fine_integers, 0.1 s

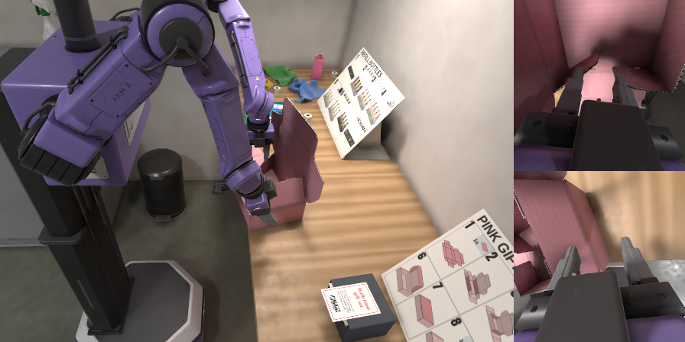R 458 -114 967, 41 25 -88, 6 -97 -25, 60. L 449 141 930, 6 0 -100, -100 -6 -6, 43. Base. Camera 341 -711 1632, 10 74 -66, 100 -6 7
45816,-11409,96706,-28169,-152,-6173,6007,44866,14102,92982,-22506,21289,-615,4338,0,0,0

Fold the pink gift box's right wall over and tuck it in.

45676,-10386,95616,-28067,-133,-6826,6024,44866,14115,92630,-22530,21333,-552,4364,-4,-1,-5
